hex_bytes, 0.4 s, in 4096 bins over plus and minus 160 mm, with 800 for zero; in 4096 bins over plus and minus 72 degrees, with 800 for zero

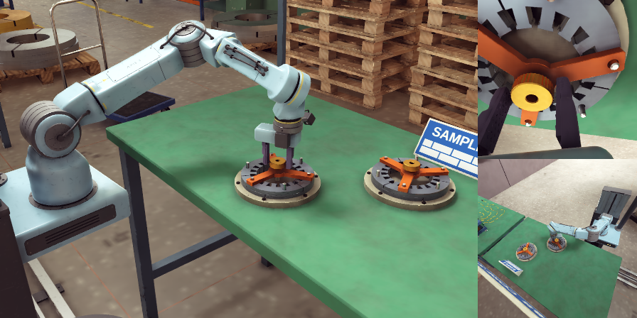R 104 568 1075, 0 100 1, 90 0 -44, 49. Base. Camera 636, -1 46 89, 100 2 0

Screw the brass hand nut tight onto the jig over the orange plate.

8DD7A68037FF8012AE535800800800
